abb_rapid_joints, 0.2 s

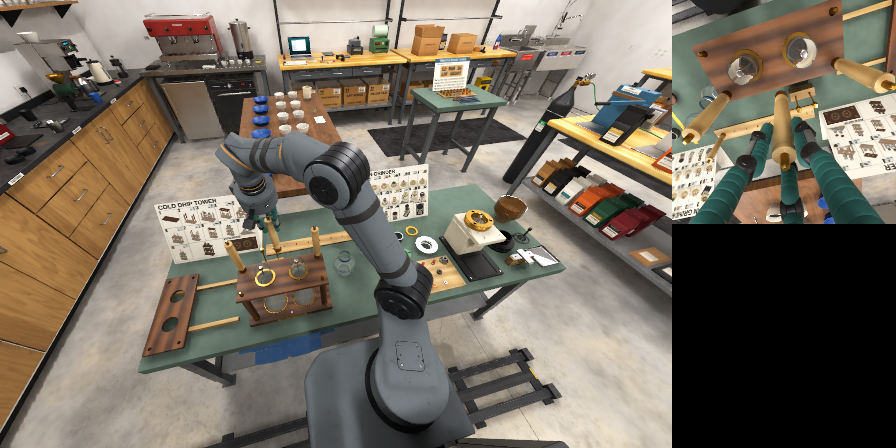R joints 17 -65 28 77 -33 80 2, 545 244 415, 22 -2 -98, -43 89 -11, 29. Torso joints 878. Base. Camera 18 150 951, 66 -16 -73, -23 -97 0
MoveAbsJ [17.5,-65.0,28.4,76.8,-33.4,79.8,1.8], vmax, fine, tool0;
g_MoveTo 29.1;
Set_torso [877.7];
Set_base [0.0,0.0,0.0];

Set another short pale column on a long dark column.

MoveAbsJ [11.1,-64.8,27.0,74.2,-36.2,86.2,4.8], vmax, fine, tool0;
g_MoveTo 15.9;
